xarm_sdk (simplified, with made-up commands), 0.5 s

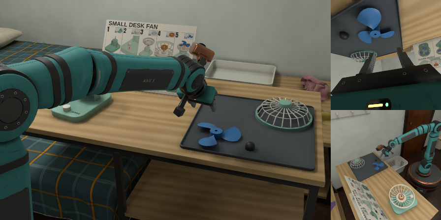R 794 -105 921, 65 2 -76, -3 100 1, 60. Base. Camera -206 -525 1506, 76 43 -49, 48 -88 -2
arm.set_servo_cartesian([793.7, -105.1, 921.1, 179.5, 40.3, -178.7])
arm.set_gripper_position(465)
base.move(0.0, 0.0, 0.0)

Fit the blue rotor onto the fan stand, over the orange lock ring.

arm.set_servo_cartesian([813.0, -141.0, 861.7, 179.7, 42.0, -179.1])
base.move(0.2, 0.1, 0.0)
